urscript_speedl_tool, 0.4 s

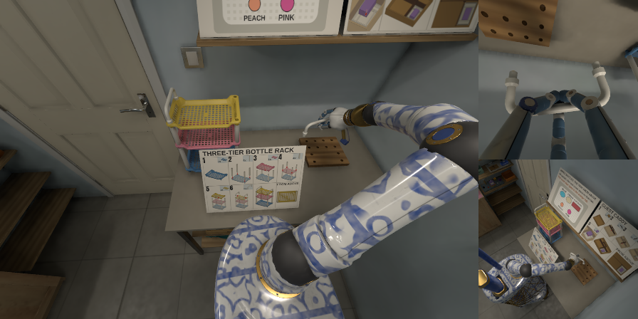R 369 533 611, -24 71 66, -92 -38 8, 0, tips 0 -5 147, 6 5 147, -6 5 147. Base. Camera 788, 0 80 60, 100 0 0

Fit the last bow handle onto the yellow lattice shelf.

speedl(in_tool([0.006, 0.195, -0.040, -0.56, 0.03, -0.34]), a=5)
rq_move(255)
set_thumb([0.000, 0.003, -0.001])
set_index([0.000, 0.000, 0.000])
set_middle([0.000, 0.000, 0.000])
set_base([0.000, 0.000, 0.000])
